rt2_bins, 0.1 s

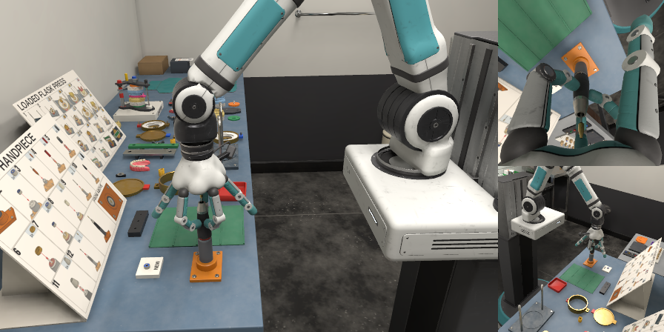R 481 67 115, 0 0 -100, -1 100 0, 19, tips 0 -17 133, 99 -33 140, 11 14 133, -10 15 133, -99 -32 141. Base. Camera 392 720 558, -1 -90 -44, -100 1 -1

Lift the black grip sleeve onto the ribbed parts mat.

0 128 128 130 128 127 128 247 128 128 128 128 128 128 128 128 128 128 128 128 128 128 128 128 128 128
